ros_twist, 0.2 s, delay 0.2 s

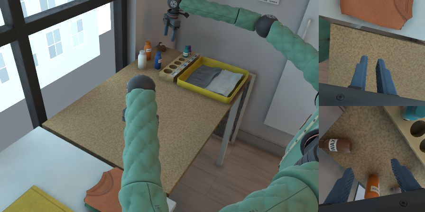R 980 -486 919, 8 1 -100, -89 46 -7, 66. L 617 344 952, 0 0 -100, 100 0 0, 16. Base. Camera 225 941 1661, 38 -69 -62, -85 -52 6

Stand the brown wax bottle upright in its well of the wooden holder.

right_twist: {linear: {x: 0.002, y: -0.010, z: 0.010}, angular: {x: 0.02, y: -0.07, z: -0.49}}
right_gripper: {position: 0.066}
left_twist: {linear: {x: 0.000, y: 0.000, z: 0.000}, angular: {x: 0.00, y: 0.00, z: 0.00}}
left_gripper: {position: 0.016}
cmd_vel: {linear: {x: 0.000, y: 0.000}, angular: {z: 0.00}}
